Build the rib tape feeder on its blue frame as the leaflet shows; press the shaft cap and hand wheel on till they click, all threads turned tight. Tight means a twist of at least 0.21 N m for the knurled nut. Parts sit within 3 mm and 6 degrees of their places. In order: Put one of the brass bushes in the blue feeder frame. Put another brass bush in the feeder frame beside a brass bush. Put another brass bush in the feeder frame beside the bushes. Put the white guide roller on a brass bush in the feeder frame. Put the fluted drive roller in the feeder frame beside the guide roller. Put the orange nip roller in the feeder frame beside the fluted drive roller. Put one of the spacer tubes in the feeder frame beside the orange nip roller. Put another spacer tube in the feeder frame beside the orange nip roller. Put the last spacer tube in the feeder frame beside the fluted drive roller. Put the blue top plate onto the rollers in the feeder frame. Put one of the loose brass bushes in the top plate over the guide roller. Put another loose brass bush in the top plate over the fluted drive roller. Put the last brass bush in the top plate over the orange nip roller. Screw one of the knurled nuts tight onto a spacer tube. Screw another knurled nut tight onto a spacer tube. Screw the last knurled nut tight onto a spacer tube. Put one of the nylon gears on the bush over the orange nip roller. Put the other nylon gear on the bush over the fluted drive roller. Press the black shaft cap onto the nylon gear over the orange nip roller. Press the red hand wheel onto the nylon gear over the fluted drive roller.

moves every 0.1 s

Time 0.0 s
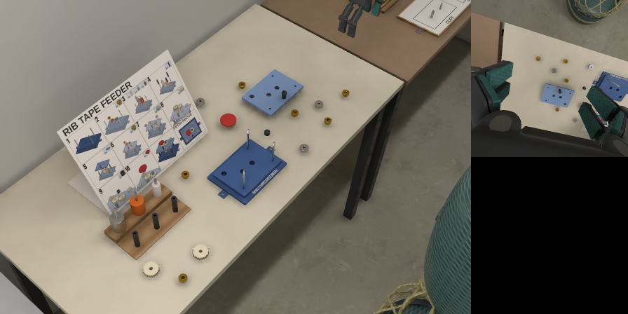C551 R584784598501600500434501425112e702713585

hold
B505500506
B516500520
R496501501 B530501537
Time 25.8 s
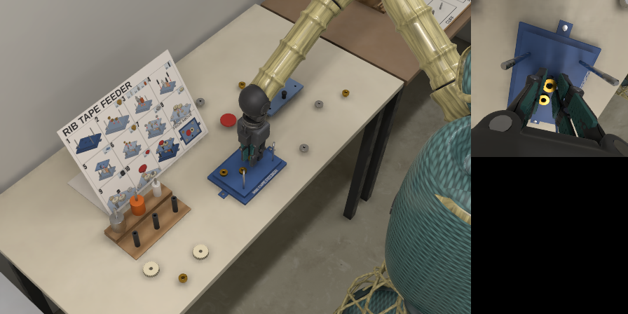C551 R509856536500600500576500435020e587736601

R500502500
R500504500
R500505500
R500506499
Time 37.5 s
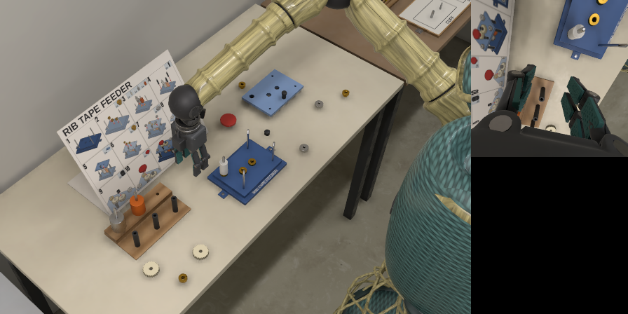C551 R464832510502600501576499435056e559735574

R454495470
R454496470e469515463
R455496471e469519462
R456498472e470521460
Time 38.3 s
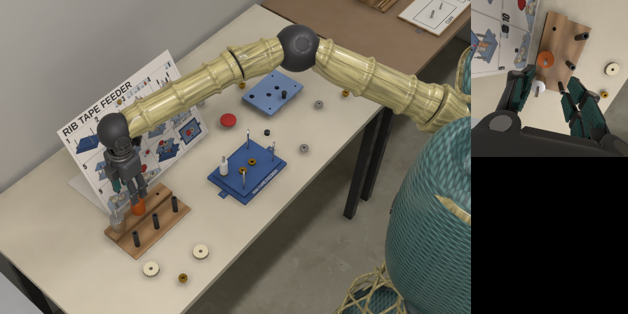C551 R427830485502600500576499435056e532753536

R466507479
R476512484
R487513492
R496510499
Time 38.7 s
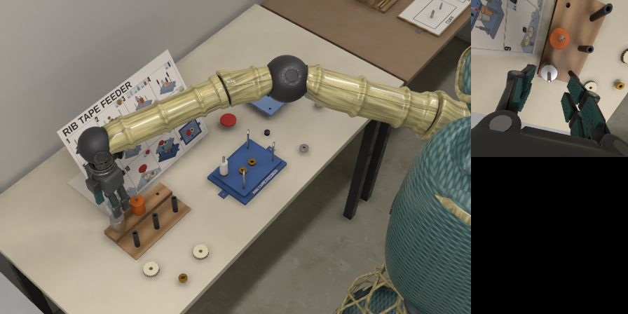C551 R415834478502600501576499435056e526765521

R500506501
hold
hold
hold
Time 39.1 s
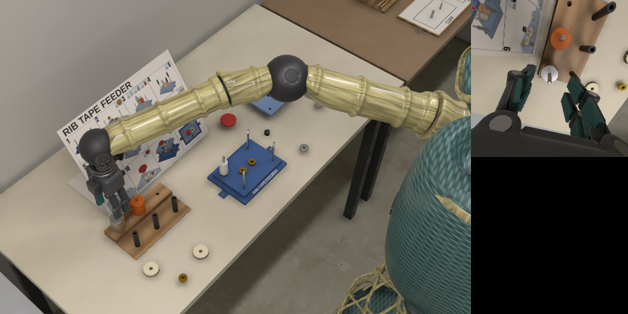C551 R415835478501600501576500435056e526765522

R500509500
R500520500
R501528499
R500530499
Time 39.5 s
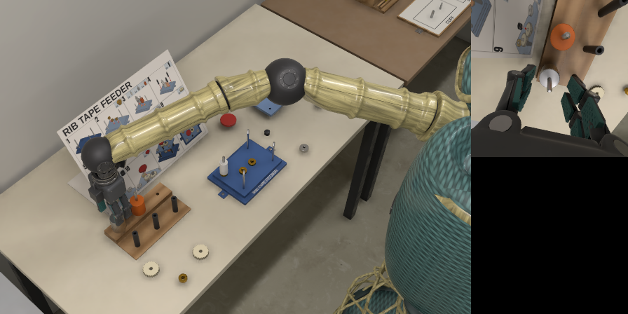C551 R415844478501600501576500435056e525768522

R501530500e496517503
R500526500
R500518501
R501510500
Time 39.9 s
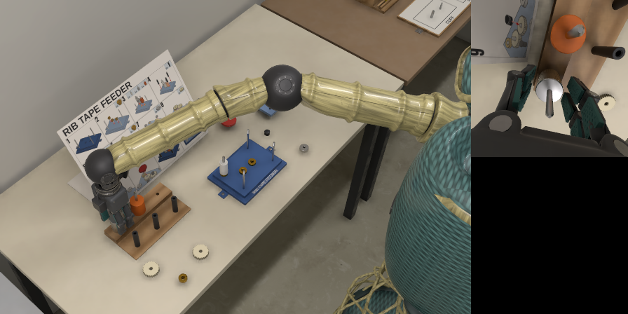C551 R415854478501600501576500435056e524774523

hold
hold
R499500500
hold
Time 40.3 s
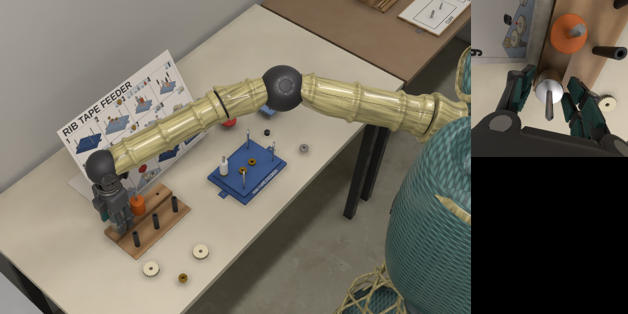C551 R415855478501600501576500435056e524774523

hold
R501499500500500500468
hold
R500500500
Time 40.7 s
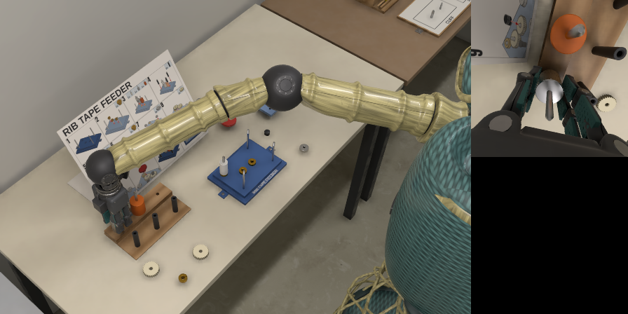C551 R416855478501600501576500435038e524774523

hold
R500499499
R500491500
R500481500
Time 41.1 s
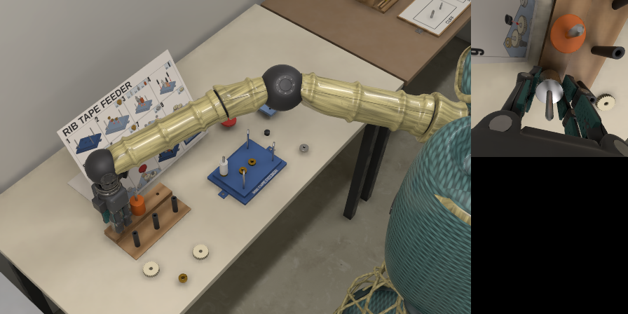C551 R415853478501600501576500435038e524774522

R502466501
R506457503e507475507
R515452509e512466520
R525454515e516460530
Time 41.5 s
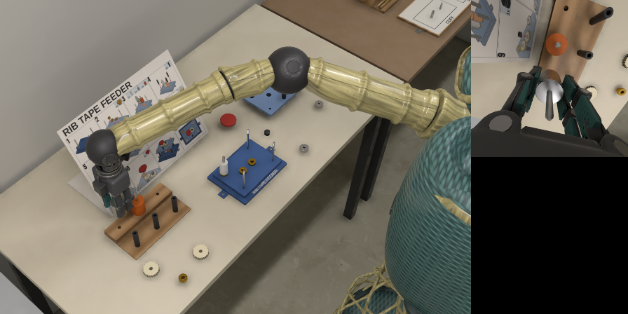C551 R420835480500600501576501435038e527762527

R534458520e523456539
R540466522e527459543
R543474524e530463544
R546480527e532466544
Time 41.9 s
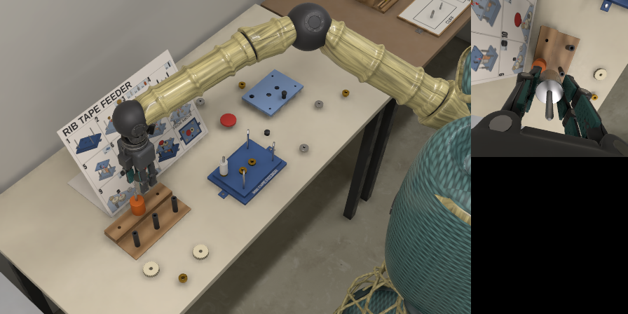C551 R437822490500600501576501435038e539744545

R548486528e533471543
R549490528e535474542
R550494528e535478540
R550497528e536482539
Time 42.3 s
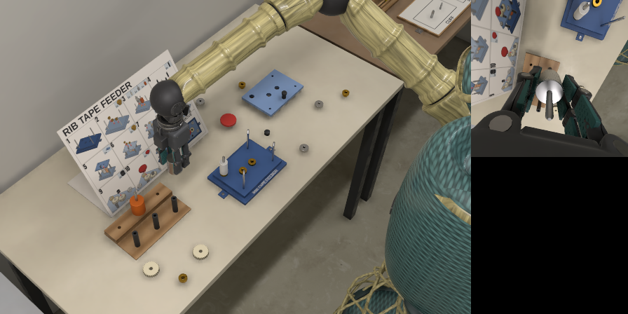C551 R456819501500600501576501435038e554732563

R550501528e536486538
R549505528e536488536
R548509528e535491534
R549513527e535495533
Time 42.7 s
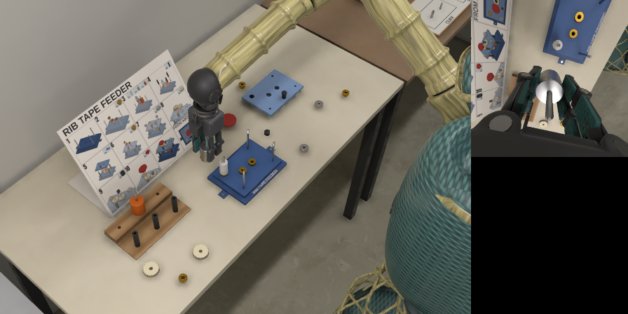C551 R480822515500600501576501435038e570726579

R547519526e533499531
R544524525e529502528
R539531522e523506525
R532536518e515509520
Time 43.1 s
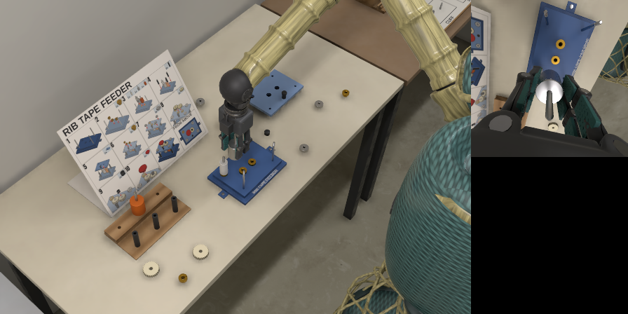C551 R496832524500600501576500435038e583727592

R520536511e504511512
R509531504e496511506
R503521501
R501512500
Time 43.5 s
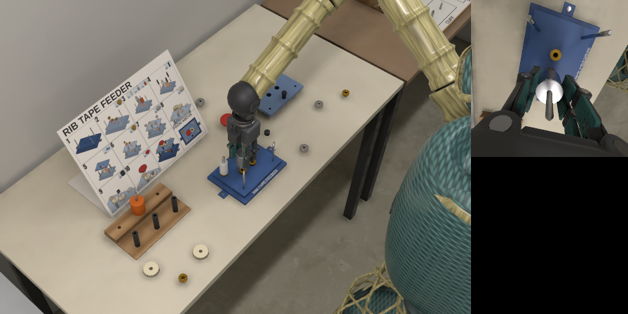C551 R502846528501600501576500435038e582731595

R501505500
hold
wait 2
R500500499
R500502499
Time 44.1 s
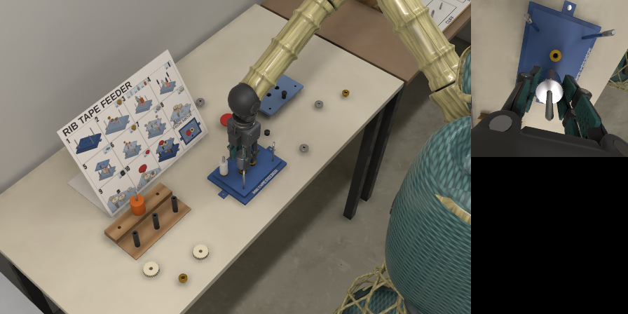C551 R502847528501600501576500435038e582732595

R500504499
R500505500
R500505500
R501504500
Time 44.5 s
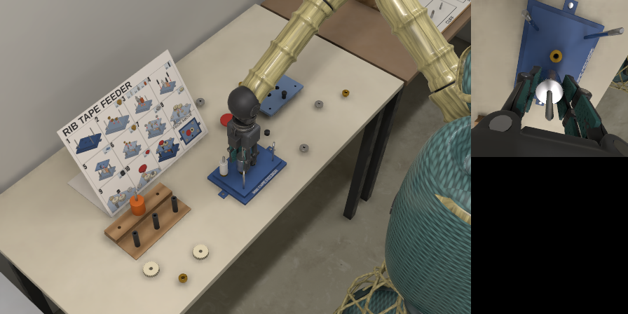C551 R502850528501600501576500435038e581733595

R501504499
R500505499
R500505499
R500504500
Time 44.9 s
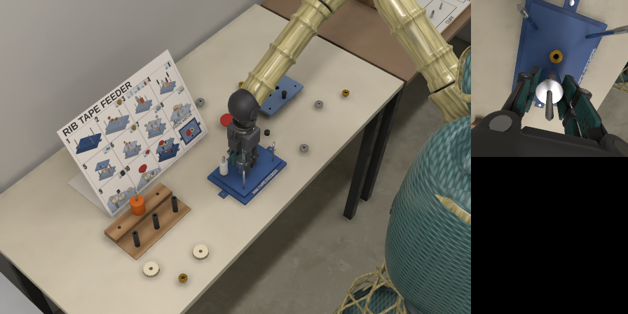C551 R502852528501600501576500435038e580733595

R500504500
hold
hold
R500499500500500501518
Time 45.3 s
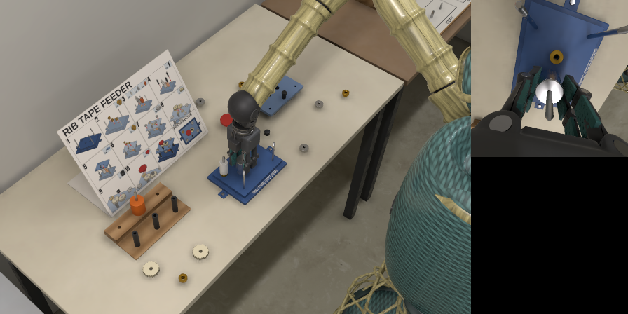C551 R502853528501600501576500435038e579734594

hold
R501499500500500500500
R500498499e501502502
R500491499e503499502
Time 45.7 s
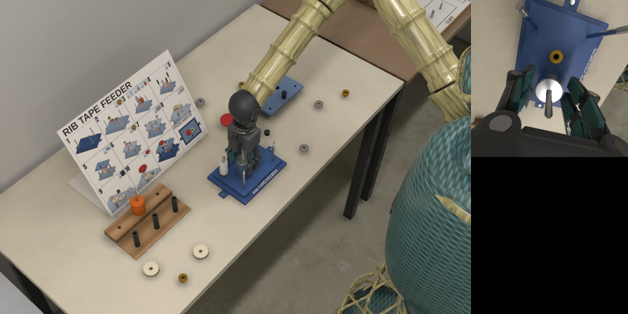C551 R502852528501600501576500435056e580734595

R500483500e507494501
R500471500e512489501
R498462499e513486499
R490460495e507485494
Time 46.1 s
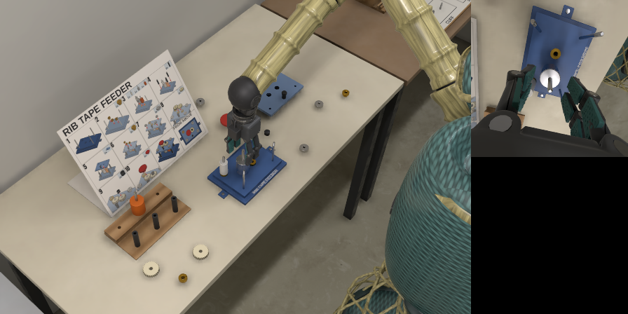C551 R501839527500600501576500435056e584730595

R479465490e495490488
R465477484e479497480
R455489479e466504475
R450496476e461508471
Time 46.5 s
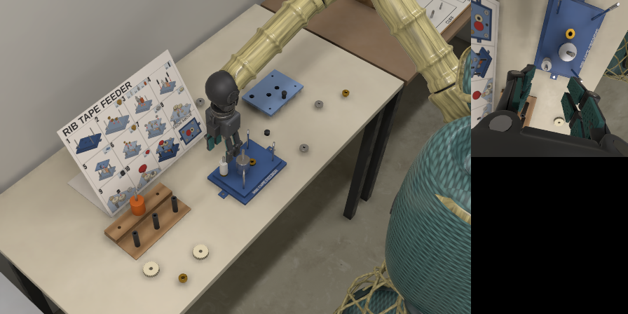C551 R485830520501600501576500435056e576728587

R450498476e462510470
R451499477e463513470
R451499477e464514469
R451501477e465516467
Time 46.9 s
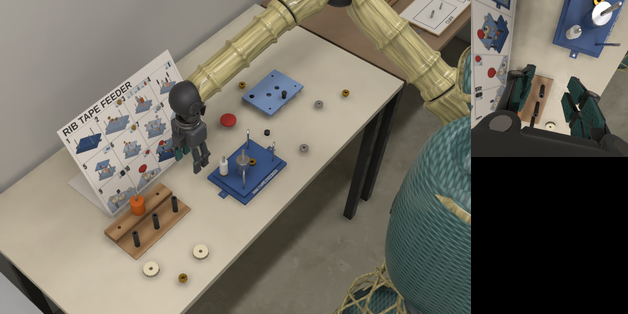C551 R464829510501600501576499435056e560733574

R451502477e465518466
R450502477e466520464
R450503477e466523462
R452506477e468526461
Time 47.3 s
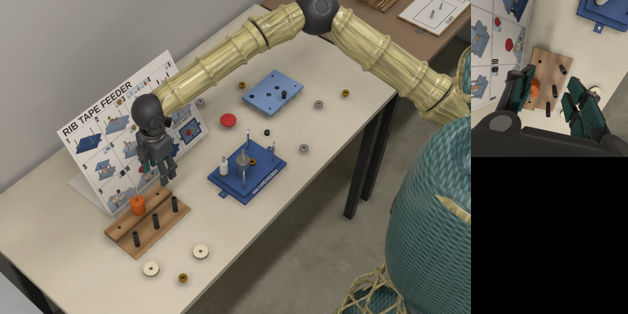C551 R442830499502600500576499435056e545742558

R454507479e471526461
R463511483e476524467
R474514488e483520476
R487514494e491513488
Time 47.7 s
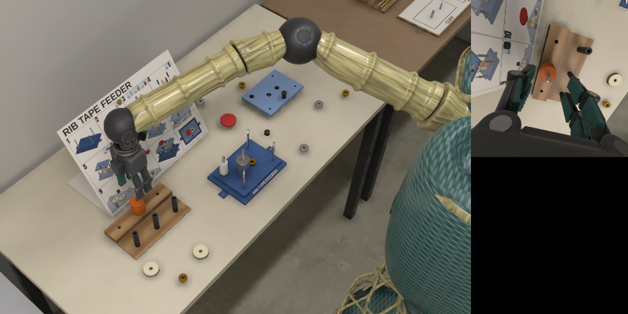C551 R429834493502600500576499435056e534753543

R496511499e497506497
R501506501e500501502
R501502500e500501502
hold
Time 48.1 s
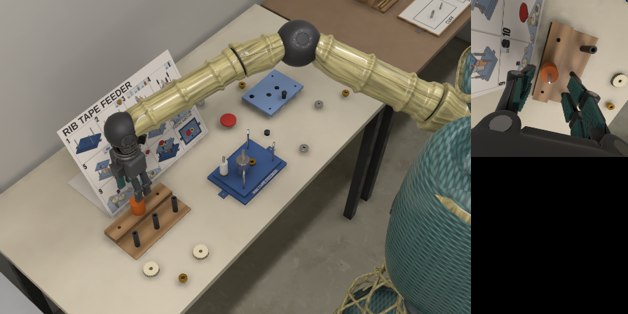C551 R428837492501600501576500435056e534755543

hold
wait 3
R500500501
hold
hold
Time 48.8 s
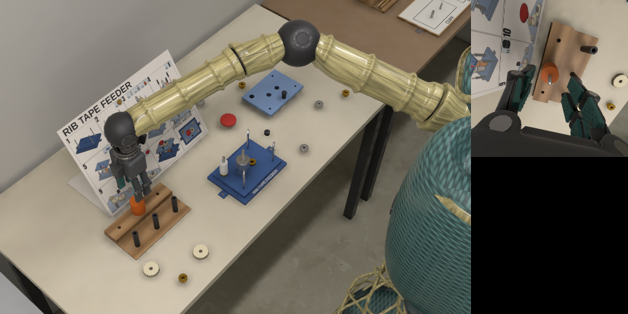C551 R428837493500600501576500435056e534755543

hold
R501508499
R501518499
R500526499
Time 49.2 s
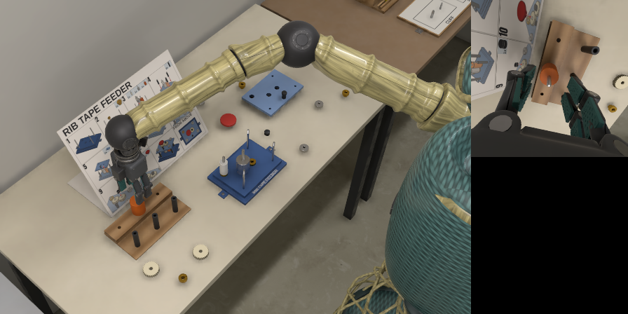C551 R428841492500600501576500435056e533757543

R499528500
R500527500
R501524500e496513502
R501516499e497510502
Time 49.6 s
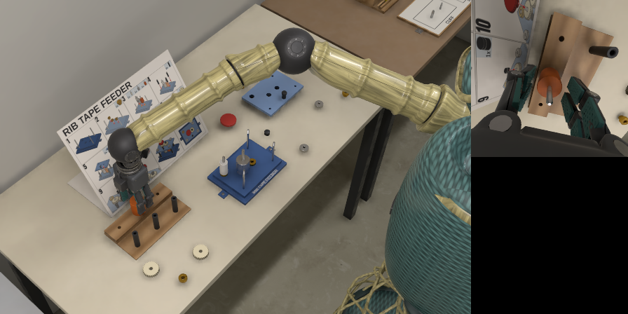C551 R428852492501600501576500435056e531762543

R501509499
R500504500
R500501500
hold
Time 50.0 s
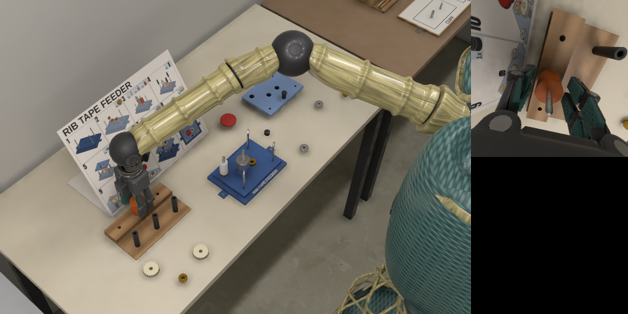C551 R428855492500600501576500435056e531764543

hold
R500499500500501500468
hold
hold
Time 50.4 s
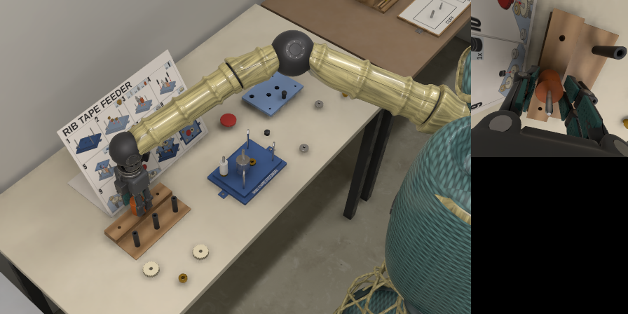C551 R428855492500600501576500434038e531764543

hold
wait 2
R500499500
R500492500
R502482500
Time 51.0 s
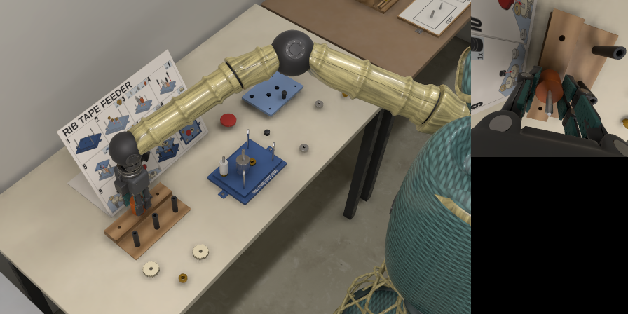C551 R428854492500600501576500434038e531763543

R509473504
R518470509e513476517
R528470516e520472528
R537473520e526469534
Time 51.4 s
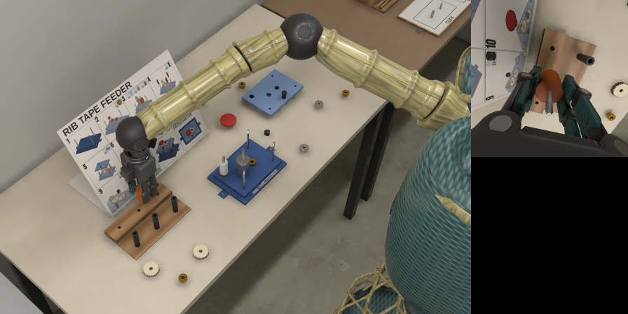C551 R435842496500600501575501434038e537752550

R542474522e530468536
R544476522e532470535
R543478523e533473533
R543480523e534476532
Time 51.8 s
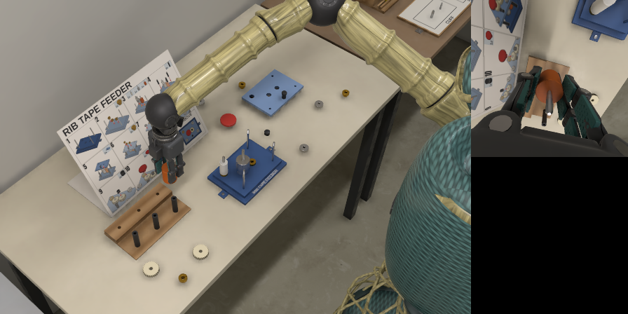C551 R453832506499600501576501434038e551739566

R544481524e535477531
R545482524e537479530
R545484524e538481529
R545486524e539484529
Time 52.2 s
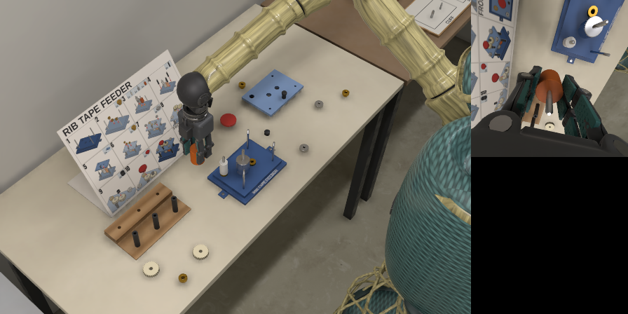C551 R470825515500600501575501434038e568729579

R546487524e540487529
R547490525e541489528
R547495525e541492527
R546501524e539496526
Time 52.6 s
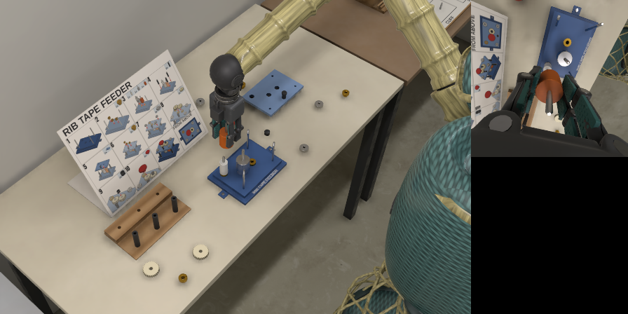C551 R493821527500600501575501434038e586724592

R543511523e534501524
R538523520e526506521
R524537512e509512515
R511544505e492516507
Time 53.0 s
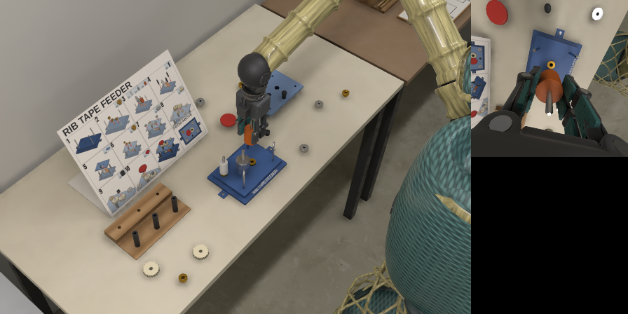C551 R508830535500600500575500434038e596727601

R503541501501499499500e486515503
R501532500
R501521500
R500512499
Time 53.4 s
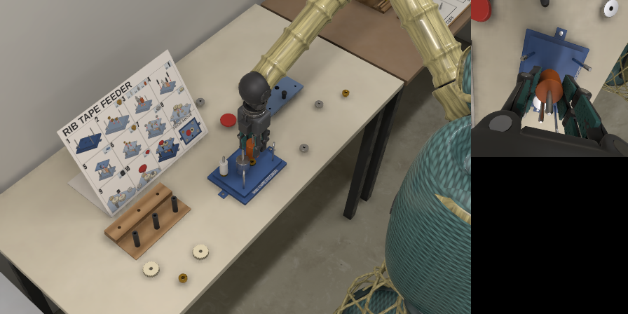C551 R509845536501600501576500435038e591732602

R500505499
hold
hold
hold
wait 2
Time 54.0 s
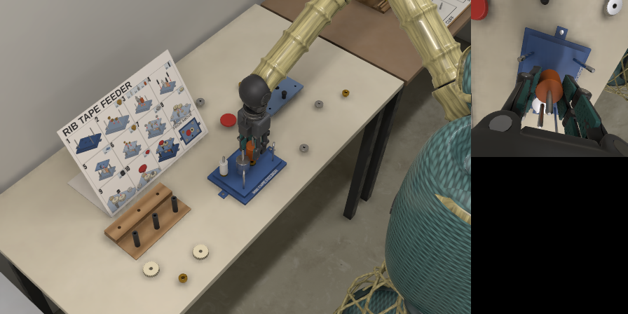C551 R509847536501600501576500435038e590732602

hold
R499499499
hold
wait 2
R501500500
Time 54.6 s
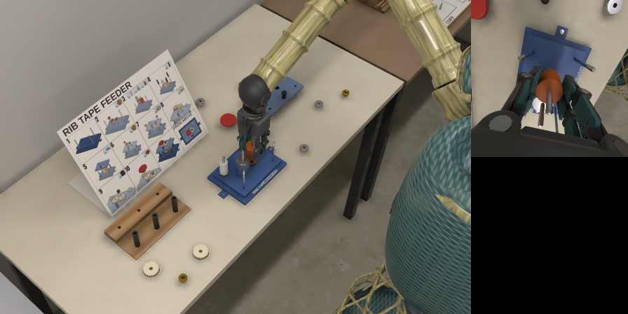C551 R509847536501600501576500435038e590732601

R501502500
R500504500
R500505499
R500505499
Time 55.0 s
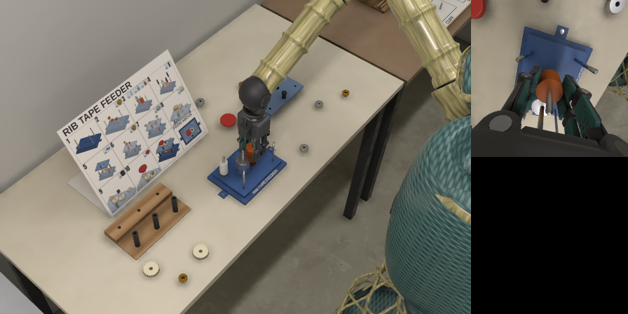C551 R509849536501600501576500435038e590733601

R501505500
R501505500
R500505500499500500500
R500505499
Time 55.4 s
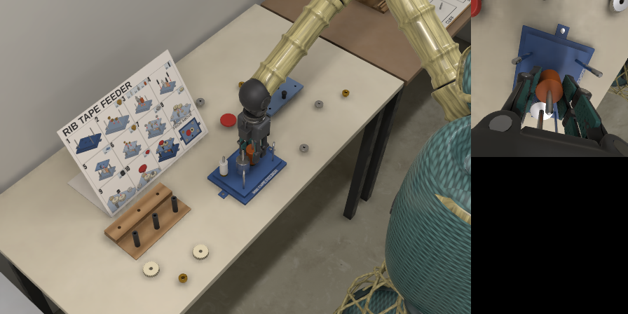C551 R509851536501600501576500435038e589734601

R500505499e498505502
R500505499e498505501
R500504500e499503501
hold
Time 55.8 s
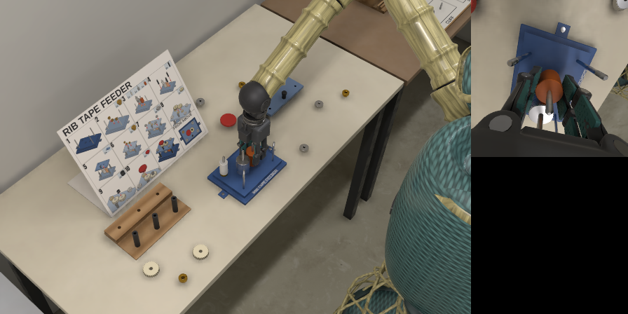C551 R509853536501600501576500435038e588735602

hold
hold
R500500500500500500512
hold
R500499500
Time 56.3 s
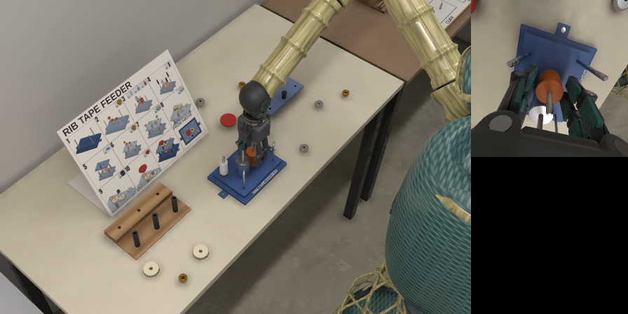C551 R509853536501600500576500435050e588735602

R500497499
R500491499
R500483500
R500471500e512489500
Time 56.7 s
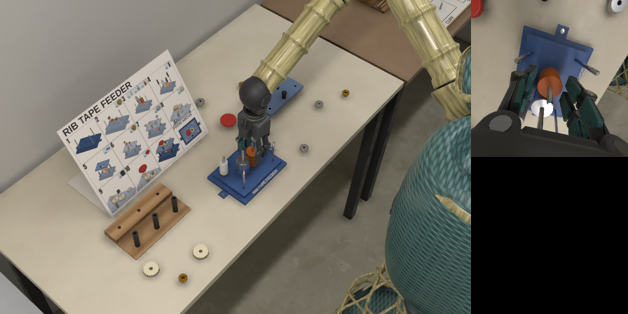C551 R509848536501600500576500435050e590733602

R499463498e513487499
R491461493500501500500e505486493
R481466487501502500500e493487486
R468481478501503499500e475493478
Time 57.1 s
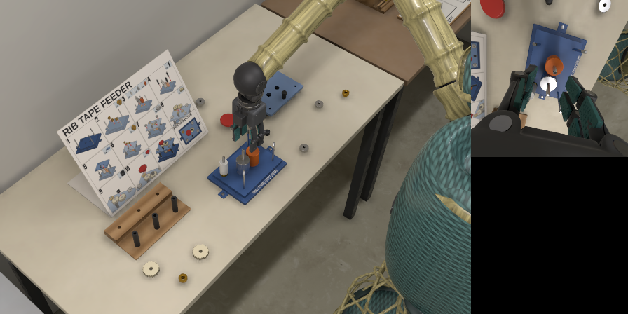C551 R505833533500600501575500434050e592727599

R459495470500503499500e461500472
R456503468500503500500e457504469
R456505468500504501500e458506469
R457506468500504501500e459509468
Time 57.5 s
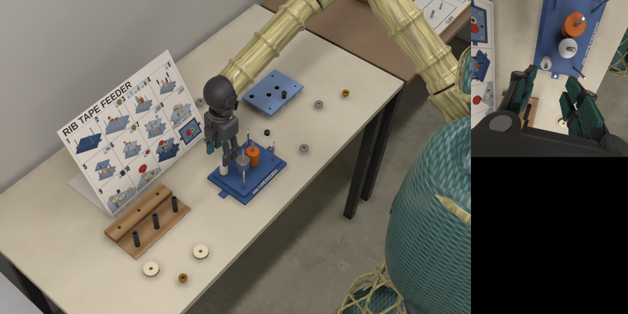C551 R487833520501600501571500430050e574728586

R456507468500503501500e460511467
R455509468500503501500e462513466
R457510469499504501500e463515466
R458512470499504501500e465518467
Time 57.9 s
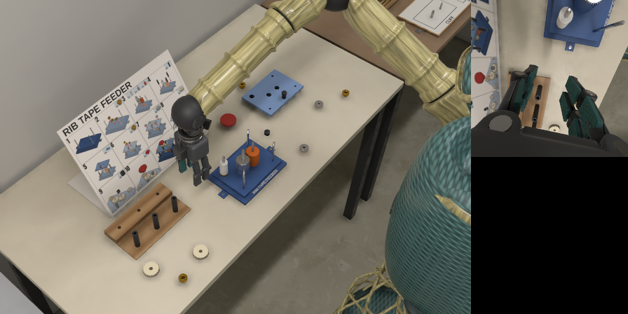C551 R468836506502600501568499426050e557734571

R460513472500504501500e468519467
R469516477500504501500e474518473
R479517484500503501500e481515481
R490515493e489511491
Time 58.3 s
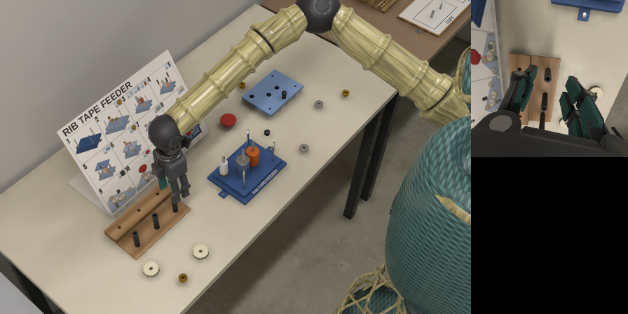C551 R454843495502600501563499423050e546742559

R496512499
R500507500
hold
hold
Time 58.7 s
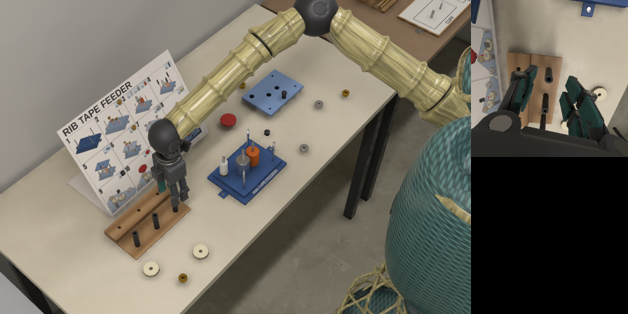C551 R453846495501600501563500423050e544744558

hold
hold
hold
R500508501500500500482
R500517502
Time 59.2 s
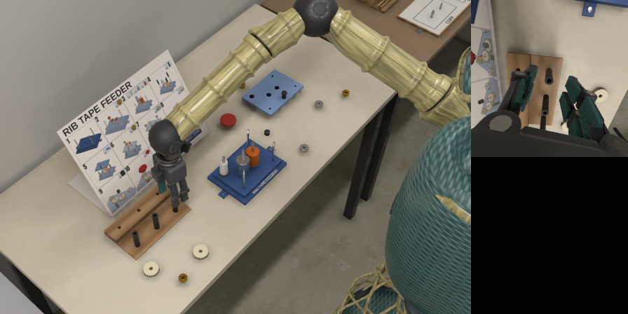C551 R453848496501600501563500423045e544744558

R499520501
R500517500
R501512499
R500508499e498506501
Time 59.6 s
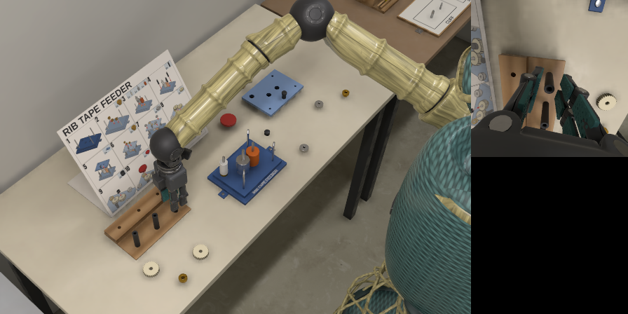C551 R453855496501600501564500423032e542747558

R500504500e499504502
Re500501501
hold
hold
